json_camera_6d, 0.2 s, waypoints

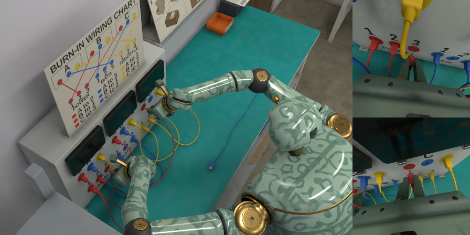R -96 -30 1512, -56 17 81, 54 -66 52, 14. L -234 214 1467, -57 19 80, 52 -67 53, 14. Base. Camera 1369, 0 -62 -78
{"right": {"position": [-0.096, -0.030, 1.512], "rotation": [-0.623, -0.729, -0.282, 0.543, -0.663, 0.516], "gripper": 0.014}, "left": {"position": [-0.234, 0.214, 1.467], "rotation": [-0.631, -0.721, -0.285, 0.523, -0.667, 0.530], "gripper": 0.014}, "base": [0.000, 0.000, 0.000]}

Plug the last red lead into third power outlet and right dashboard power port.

{"right": {"position": [-0.100, -0.031, 1.513], "rotation": [-0.623, -0.730, -0.281, 0.543, -0.663, 0.516], "gripper": 0.000}, "left": {"position": [-0.238, 0.212, 1.469], "rotation": [-0.633, -0.721, -0.283, 0.521, -0.667, 0.532], "gripper": 0.000}, "base": [0.000, 0.000, 0.001]}
